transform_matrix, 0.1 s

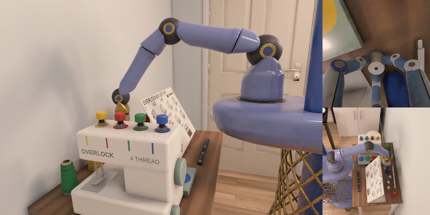R 592 87 26, 0 0 -100, 64 -77 0, 27, tips 0 -21 146, 19 11 146, -19 11 146. Base. Camera 161 794 414, 33 -92 -23, -94 -33 -4
matrix: 0.771 0.636 -0.003 0.592 0.636 -0.771 -0.005 0.087 -0.005 0.002 -1.000 0.026; gripper: 0.027; thumb: 0.000 -0.021 0.146; index: 0.019 0.011 0.146; middle: -0.019 0.011 0.146
base: 0.000 0.000 0.000

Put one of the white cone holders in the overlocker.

matrix: 0.771 0.636 -0.003 0.592 0.636 -0.771 -0.005 0.087 -0.005 0.002 -1.000 0.035; gripper: 0.013; thumb: 0.000 -0.011 0.142; index: 0.006 0.004 0.140; middle: -0.005 0.003 0.140
